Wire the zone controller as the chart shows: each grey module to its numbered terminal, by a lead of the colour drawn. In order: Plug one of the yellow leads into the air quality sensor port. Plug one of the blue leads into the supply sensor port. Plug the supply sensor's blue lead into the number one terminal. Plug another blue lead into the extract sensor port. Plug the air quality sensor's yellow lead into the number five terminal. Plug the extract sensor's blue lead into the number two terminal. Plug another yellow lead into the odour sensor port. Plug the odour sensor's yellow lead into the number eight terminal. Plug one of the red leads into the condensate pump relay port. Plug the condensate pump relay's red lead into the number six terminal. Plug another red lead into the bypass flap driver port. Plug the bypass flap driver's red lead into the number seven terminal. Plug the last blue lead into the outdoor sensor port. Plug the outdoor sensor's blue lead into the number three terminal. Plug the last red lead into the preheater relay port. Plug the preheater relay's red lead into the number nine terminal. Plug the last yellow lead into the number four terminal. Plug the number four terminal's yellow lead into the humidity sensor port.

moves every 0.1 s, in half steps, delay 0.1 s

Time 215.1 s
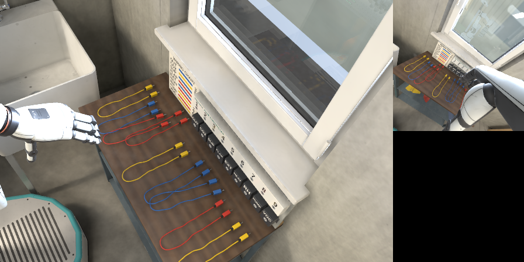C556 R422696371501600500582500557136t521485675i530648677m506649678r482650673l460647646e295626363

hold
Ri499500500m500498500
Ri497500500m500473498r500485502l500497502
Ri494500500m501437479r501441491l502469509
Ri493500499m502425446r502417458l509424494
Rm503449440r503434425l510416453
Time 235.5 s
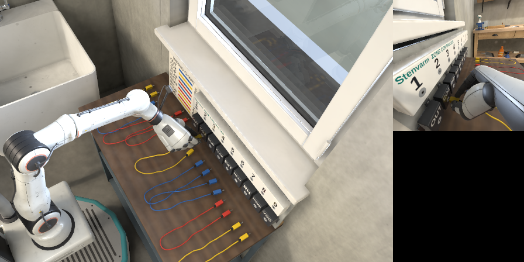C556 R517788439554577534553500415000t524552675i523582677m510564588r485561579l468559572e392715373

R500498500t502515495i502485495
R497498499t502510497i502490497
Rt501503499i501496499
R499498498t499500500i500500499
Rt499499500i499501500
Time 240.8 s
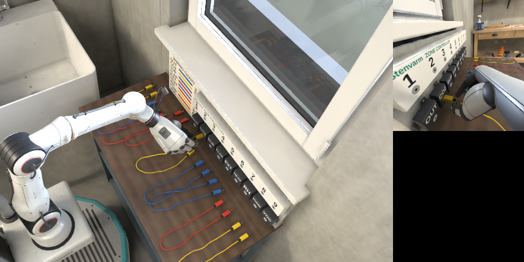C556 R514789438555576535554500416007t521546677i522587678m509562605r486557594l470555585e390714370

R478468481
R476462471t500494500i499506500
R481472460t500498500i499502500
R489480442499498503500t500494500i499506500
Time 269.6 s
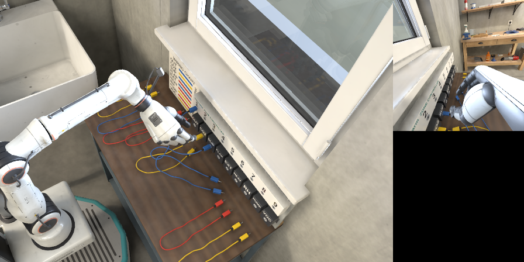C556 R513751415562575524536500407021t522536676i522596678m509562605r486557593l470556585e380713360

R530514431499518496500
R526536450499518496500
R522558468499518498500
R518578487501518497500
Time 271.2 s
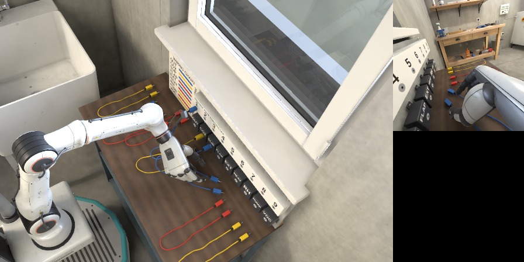C556 R525791403570572504505500400025t521534676i522598678m509562605r486557593l470556585e397716373

R516512498500502500500t500501500
R535526496500504500500t500502500i500499500
R540534493500504500500t500504500i500496499l500500499
R536532493502504499500t500501500i500498500l501500500
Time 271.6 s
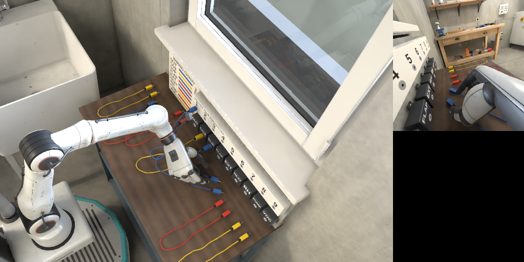C556 R531795402570572502503500400022t521536676i522597678m509562605r486557593l470556584e403718376

R524528495t500502500i500497500l501500500
R515524499t501508498i501491498m500500496r500501497l500500497
R508522499t500499500i499500500m499500501r500500501l499500500
R506520498t500505499i500495499m499500500r500500499l500500499
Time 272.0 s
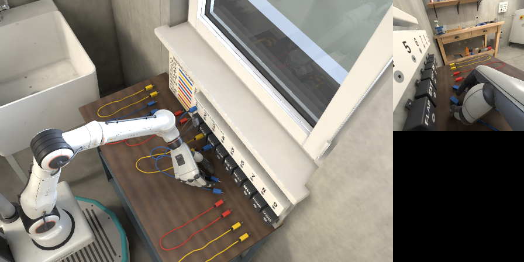C556 R535802401570572502502501400014t522541675i522591677m509561603r486557592l470556583e408720379

R504512499t499497501i499503501m500501503r500500502l501500502
Rt499502500i500498500m500501500r499500500l501500500
Rt500510498i501490498m500500497r500500497l500501498
Rt501519495i503481495m500500495r500500496l501500496
Rt500518495i502482494m500500495r500500496l501501496
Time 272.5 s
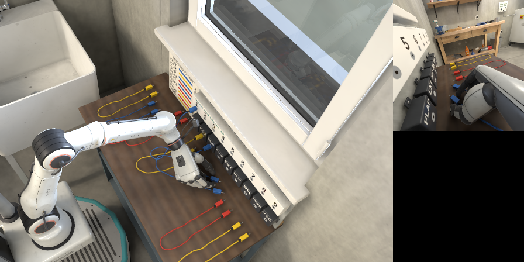C556 R536802401570571502502501400006t524546675i523585676m509562602r486557591l470556582e408721379

Rt499513496i501487496m500500495r500500496l501501496
Rm500500496r500501496l501501497
Rt499513496i502488496m500500496r500501496l500501497
Rt499514496i502487496m500500496r500501496l500501497
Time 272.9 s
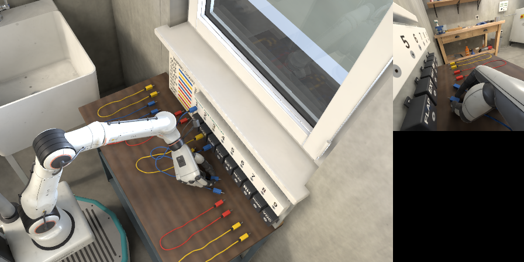C556 R536802401570571502502501400000t524550674i523581675m509562596r486558586l470557577e408721379

Rt499515496m500500496r500501496l500501497
Ri502486496m500500496r500501496l500501497
hold
Rt500516495i503485495m500501497r499502498l500501498
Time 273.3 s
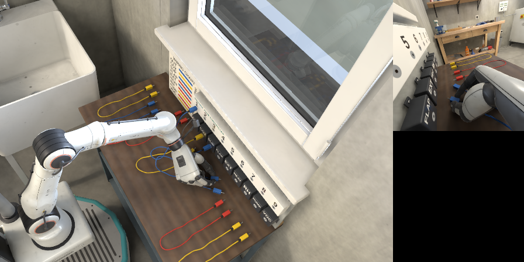C556 R536802401570571502502501400000t524550675i523581676m509562591r486559581l469559573e408721379

R497502497
R493474494499498503500
R490442491498494501500
R493438488500482500500t501514496m500501500r500501499
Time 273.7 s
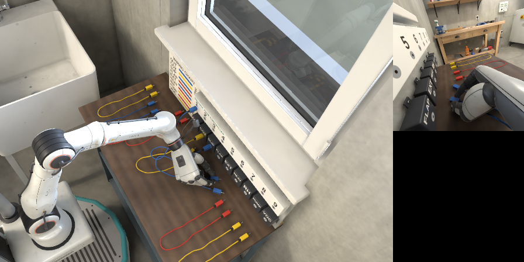C556 R535799401570572502503500400000t522551674i524581677m509563589r486560580l469560572e405719377

R496464484500470500500t501509498i500490497m500501499
R498482484500466500500t502510498
R498484484500464500500t502512496i502487495
R499486485502464499500t502515495i503484494m500500501
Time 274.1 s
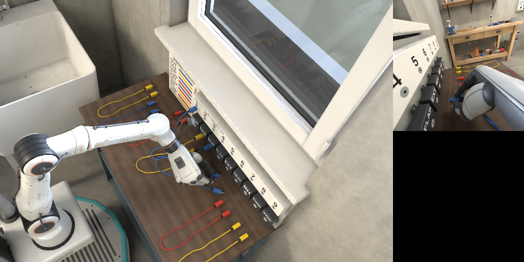C556 R534791398567572519528500404001t522551675i523582677m509564588r486561579l469560572e395715368

R499486485502466499500t502517494i503482493
R501486491500470500500
R507488495499474498500
R517492506500484500500
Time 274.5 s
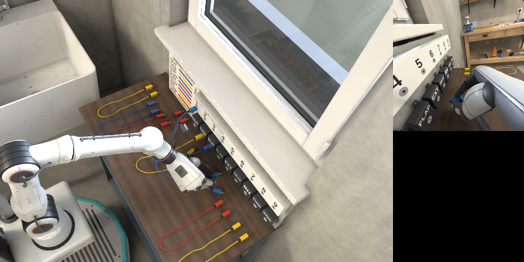C556 R535789398562572533547500412001t522551675i523581677m509564589r486561579l469560572e388713362

R525496514
R519500512t503515496i503484495
Rt502508498i502491497
Rt502506499i501493498m500500499
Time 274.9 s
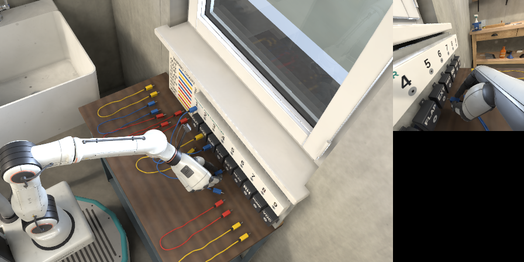C556 R539789400559572536551500414001t523551675i523581677m509564589r486561579l469560572e391714364

Rt501505499i500494498
Rt501506498
Rt501508498i501493498m500500501
hold
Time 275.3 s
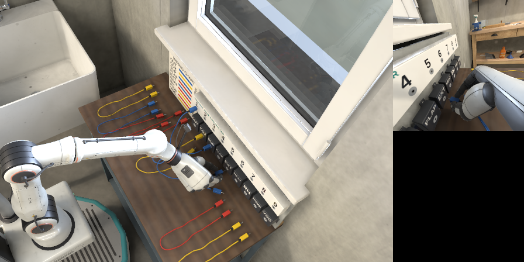C556 R539788400560572536551500414002t523550676i523582677m509564588r486561579l469560572e391714364

hold
R504496500502496495500
R508496504504492492500
Rt501508498i501491497
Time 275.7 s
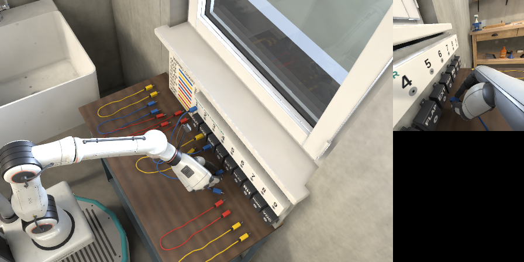C556 R539788400561570538553500415002t523550676i523582677m510564589r486561579l469560572e390714363

Rt501507498
Ri501492498
hold
hold
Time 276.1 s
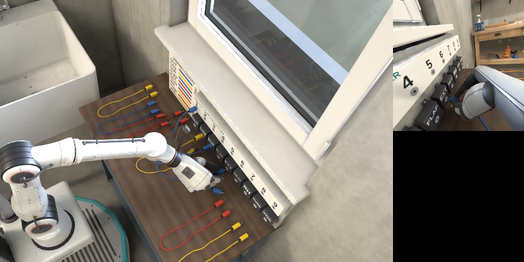C556 R540788400561569539554500416002t523550676i523582678m510564589r486561579l469560572e390714363

Rt501508498i501491497
hold
hold
R503500501
